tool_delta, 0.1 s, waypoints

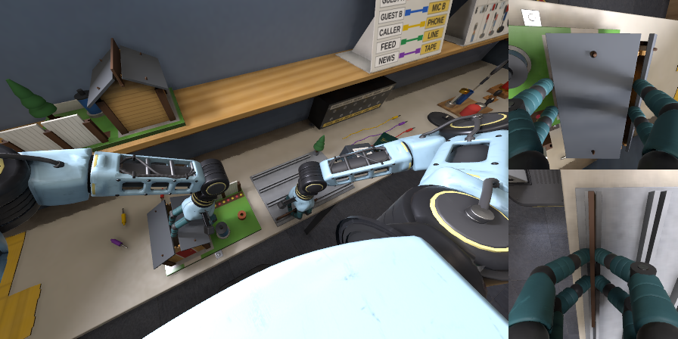R 157 609 250, 0 100 0, -43 0 90, 0, tips 19 -8 131, 19 7 131, -19 7 131, -19 -8 131. L -196 527 168, -45 87 -22, -78 -50 -37, 88, tips 18 52 131, 19 -52 131, -19 -52 131, -19 52 131. Base. Head -26 54. Camera 1412, 0 81 58, 100 0 0

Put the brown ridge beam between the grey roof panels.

R501500481t500521487i500465475m500467476r500533476 L500504480500500499501t500500500i500500500m500500500r500500500 B500500500 E503498
